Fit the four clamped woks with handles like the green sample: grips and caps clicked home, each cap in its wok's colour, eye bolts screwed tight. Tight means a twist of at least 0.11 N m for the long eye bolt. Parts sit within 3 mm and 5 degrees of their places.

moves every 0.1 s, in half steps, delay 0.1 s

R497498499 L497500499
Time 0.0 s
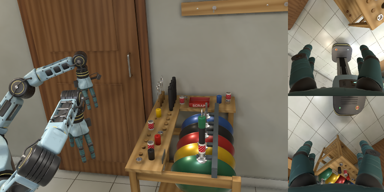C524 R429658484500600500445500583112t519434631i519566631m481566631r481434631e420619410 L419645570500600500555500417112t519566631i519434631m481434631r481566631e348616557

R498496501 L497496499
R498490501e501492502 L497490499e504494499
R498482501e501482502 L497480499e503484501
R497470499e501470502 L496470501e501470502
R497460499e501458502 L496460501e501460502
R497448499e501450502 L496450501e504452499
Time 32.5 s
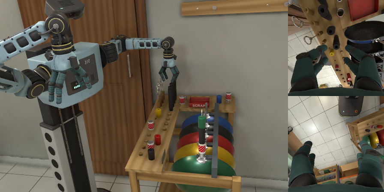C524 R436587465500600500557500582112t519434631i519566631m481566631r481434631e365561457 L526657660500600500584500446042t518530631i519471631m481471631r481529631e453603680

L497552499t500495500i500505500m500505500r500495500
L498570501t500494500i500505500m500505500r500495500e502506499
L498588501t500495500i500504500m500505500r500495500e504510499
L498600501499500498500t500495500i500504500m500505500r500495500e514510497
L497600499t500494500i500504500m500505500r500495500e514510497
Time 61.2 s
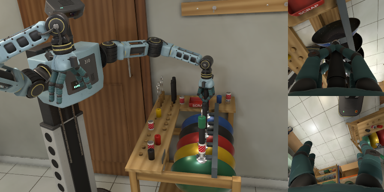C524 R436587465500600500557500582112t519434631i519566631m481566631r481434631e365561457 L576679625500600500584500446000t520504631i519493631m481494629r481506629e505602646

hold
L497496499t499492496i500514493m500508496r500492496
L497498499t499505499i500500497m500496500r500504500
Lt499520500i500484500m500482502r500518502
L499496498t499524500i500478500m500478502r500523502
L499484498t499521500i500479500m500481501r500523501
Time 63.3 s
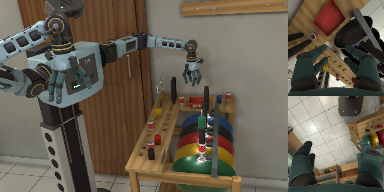C524 R436587465500600500557500582112t519434631i519566631m481566631r481434631e365561457 L559664659501600500553500415042t518529631i519471631m481471631r481529631e485597668

L435592617500548500500
L443590603500542500500
L455574579500532500500
L469552554502524499500
L482528530
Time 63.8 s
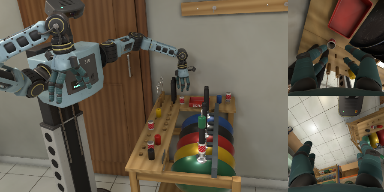C524 R436587465500600500557500582112t519434631i519566631m481566631r481434631e365561457 L548682680500600499525499403042t518529631i519471631m481471631r481529631e477598673

hold
hold
hold
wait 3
L497518499t500495500i500505500m500505500r500495500
L497538499
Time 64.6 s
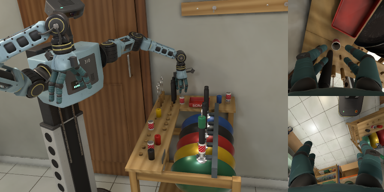C524 R436587465500600500557500582112t519434631i519566631m481566631r481434631e365561457 L546685683500600500521500402042t518529631i519471631m481471631r481529631e477598673

L498562501t500495500i500505500m500505500r500495500
L498574501t500495500i500505500m500505500r500495500
L498568501t500495500i500505500m500505500r500496500
L498552501t500495500i500505500m500505500r500496500
L498528501t500495500i500505500m500505500r500496500
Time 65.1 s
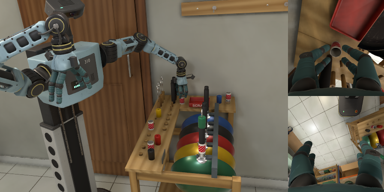C524 R436587465500600500557500582112t519434631i519566631m481566631r481434631e365561457 L546696683500600500521500402027t518521631i519478631m481478631r481522631e483600669

Lt500495500i500505500m500505500r500496500
Lt500495500i500505500m500505500r500496500
Lt500495500i500505500m500505500r500496500
Lt500495500i500505500m500505500r500496500
Lt500495500i500505500m500505500r500496500
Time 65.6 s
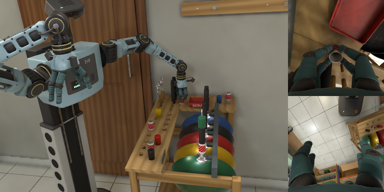C524 R436587465500600500557500582112t519434631i519566631m481566631r481434631e365561457 L546700683500600500521500402012t518513631i519485631m481485631r481516631e486600668

Lt500501500i500503500m500499500r500496500
L497496499i500500499r500495501
L497480499t500496498i500505498m500505498r500497499
L497460499t500492497i500510496m500511496r500493496
L501442491500492500500t500492498i500511496m500512496r500492496
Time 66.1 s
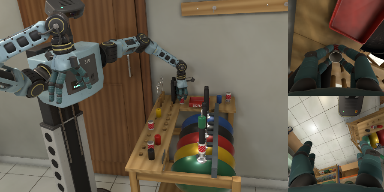C524 R436587465500600500557500582112t519434631i519566631m481566631r481434631e365561457 L546700683500600500521500402008t519512631i519488631m481486631r481512632e485600668

L508430482500480500500
L517426461500460500500t500494498i500509496m500510496r500491496
L528424444500442500500t499494498i500509496m500511496r500490496
L536422426500426500500t499495497i500510495m500512495r500489495
L540418419500416500500m500511495
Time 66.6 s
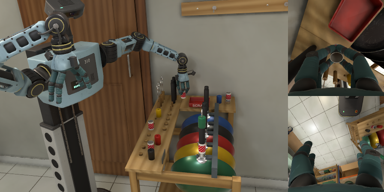C524 R436587465500600500557500582112t519434631i519566631m481566631r481434631e365561457 L549686678500600500539500408000t520506630i519492630m481491630r481512631e480598672

L542414413500412500500
L543410411500410500500i500509496
L543410409498408501500
L543410409498408501500
L544412408498408501500
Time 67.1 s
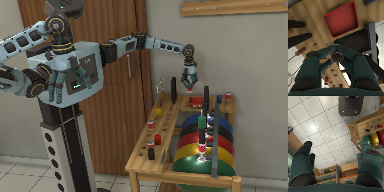C524 R436587465500600500557500582112t519434631i519566631m481566631r481434631e365561457 L558669661501600500585500447000t520506629i519493629m481491630r481512631e483597670

L544412408500408500500
L543412409500408500500
L543410409500408500500
L543410411500408500500
L541412412500408500500
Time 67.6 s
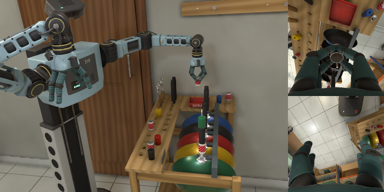C524 R436587465500600500557500582112t519434631i519566631m481566631r481434631e365561457 L567651642500600500600500509000t520506629i519493629m481491630r481512631e493596662

L538420419500416500500e554478433
L533430430500428500500e543476439
L523448448500448500500
L513466467500466500500
L504482483500482500500
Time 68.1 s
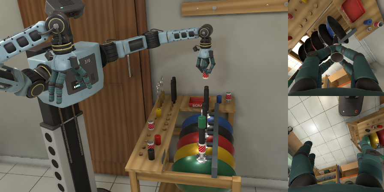C524 R436587465500600500557500582112t519434631i519566631m481566631r481434631e365561457 L576636626500600500579500561000t520505628i519494629m481492630r481512630e503592650

hold
hold
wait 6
L498500501
hold
hold
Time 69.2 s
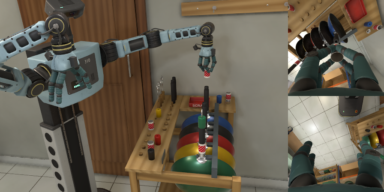C524 R436587465500600500557500582112t519434631i519566631m481566631r481434631e365561457 L577634624500600500574500567000t520505628i519494629m481492630r481512630e505591648

L496498501
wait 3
L496510500
L496524500
L494550500
L492568501
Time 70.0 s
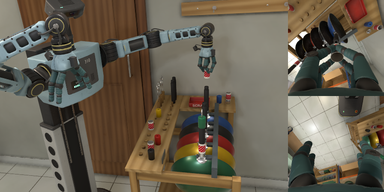C524 R436587465500600500557500582112t519434631i519566631m481566631r481434631e365561457 L576635624500600500574500567000t520505628i519494629m481492630r481512630e504591648

L494566500
L494554502
L496544501
L496540500
L497536499
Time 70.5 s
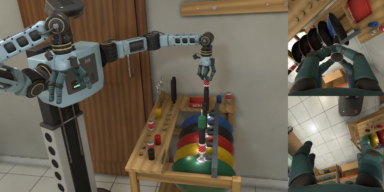C524 R436587465500600500557500582112t519434631i519566631m481566631r481434631e365561457 L576648625500600500574500567000t520505628i519494629m481492630r481512630e503595650

L497534499
L498536501
L499540503499500498500
L499540503493500494500
L497540503487500488500
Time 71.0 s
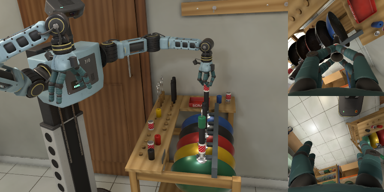C524 R436587465500600500557500582112t519434631i519566631m481566631r481434631e365561457 L576656625500600500574500567000t520505628i519494629m481492630r481512630e503597650

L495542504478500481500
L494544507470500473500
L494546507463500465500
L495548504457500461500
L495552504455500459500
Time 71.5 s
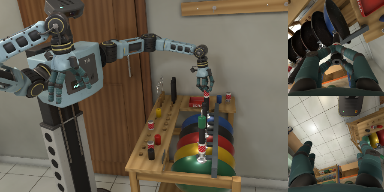C524 R435587465500600500557500582112t519434631i519566631m481566631r481434631e365560457 L576665625513598485574500567000t520505628i519494629m481492630r481512631e497598658

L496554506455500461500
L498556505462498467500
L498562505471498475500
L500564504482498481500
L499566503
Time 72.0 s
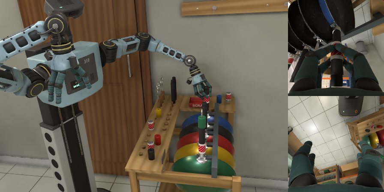C524 R435587465500600500557500582112t519434631i519566631m481566631r481434631e365560457 L575675625535585460574500567000t523505628i519490630m481489631r481515632e489598666

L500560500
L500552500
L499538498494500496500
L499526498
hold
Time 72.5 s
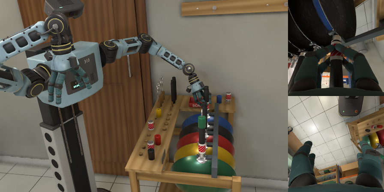C524 R435587465500600500557500582112t519434631i519566631m481566631r481434631e365560457 L575687626538582458574500567000t523505628i519489631m481486632r481516632e491600663

hold
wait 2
L500506496
Lt497503502i500506497m500509495r500491496
L500504496t497514503i500493500m500496498r500503498
Lt497523504i500483501m500487499r500512499
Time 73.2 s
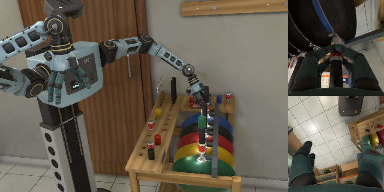C524 R435587465500600500557500582112t519434631i519566631m481566631r481434631e365560457 L575687626539582458574500568000t522505627i519489630m481485632r481516632e491601663

Lt498525504i500481501m500486499r500512499
L499496498t498515501r500510500
L496480500t499505500i500494500m500495500r500504500
L496464500500500500500m500499500
L497436499503500503500t500499500
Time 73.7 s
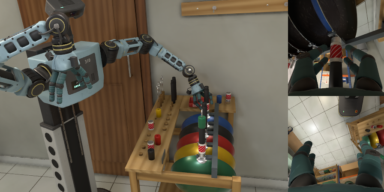C524 R436587465500600500557500582112t519434631i519566631m481566631r481434631e365561457 L576688626539581456574500567043t518530631i519471631m481471631r481529631e491601663

L499416496510500509500
L500404496526502522500
L502404495542500538500
L507408495558500551500
L509410496566498556500
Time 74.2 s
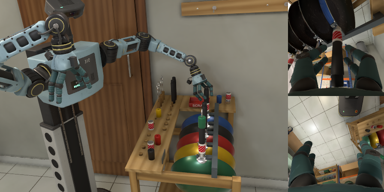C524 R436587465500600500557500582112t519434631i519566631m481566631r481434631e365560457 L575672625530589465575501566043t518529631i519471631m481471631r481529631e490598665

L507402495557498549500
L499394492541496536500
L481402484522490519500
L459420471512480510500
L431436449504466505500
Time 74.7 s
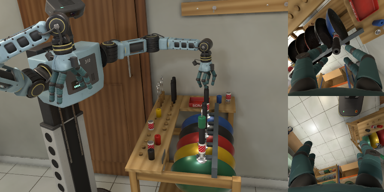C524 R436588465500600500557500583112t519434631i519566631m481566631r481434631e365560457 L576653624502600498573500568043t518529631i519471631m481471631r481529631e502597652

L409446430501452502500
L391448411501440502500
L379448400501434502500
L380450402499436503500
L390454413499442503500
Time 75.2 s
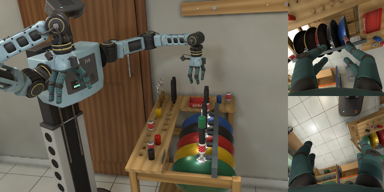C524 R436587465500600500557500582112t519434631i519566631m481566631r481434631e365560457 L559641610501600501547499588043t518529631i519471631m481471631r481529631e498595657

L413464434499454503500
L438476455499468503500
L465486475
L482494487
L492498495499498503500
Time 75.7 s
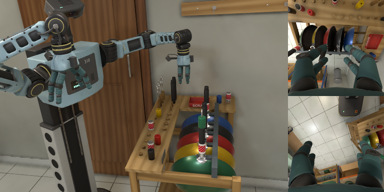C524 R436587465500600500557500582112t519434631i519566631m481566631r481434631e365560457 L542634597501600501518499598043t518529631i519471631m481471631r481529631e497594657

hold
hold
hold
L498498501 B498502497
B494507489
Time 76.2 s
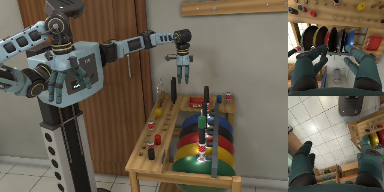C524 R436587465500600500557500582112t519434631i519566631m481566631r481434631e365561457 L542634597500600501517499599043t518529631i519471631m481471631r481529631e498594657

B488514477
B482523465
B476530454
B472537444
B468543435
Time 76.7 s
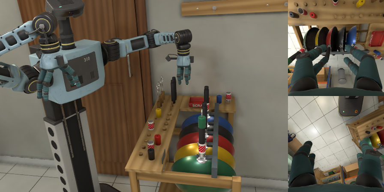C524 R422588475500600500566500575112t519434631i519566631m481566631r481434631e353561472 L542634593500600501528499596043t518529631i519471631m481471631r481529631e504594659

B465548428
B463550424
B462552421
B461553420
B462552421
